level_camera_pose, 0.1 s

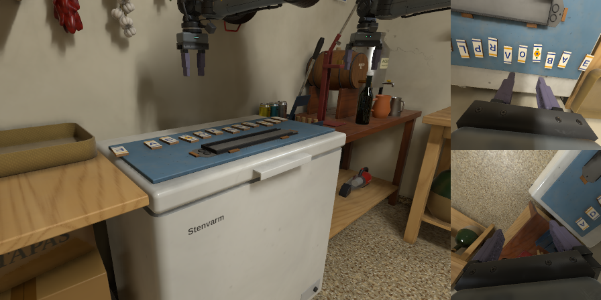R 527 16 1082, 0 100 0, -100 0 2, 94. L -107 33 937, 0 100 1, -81 0 -59, 45. Base. Camera 271, 0 31 95, 100 0 0
R632504521500600500400500502094 L473508484500600501419500441045 B500500500

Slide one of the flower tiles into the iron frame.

L469509477500600500426500433045
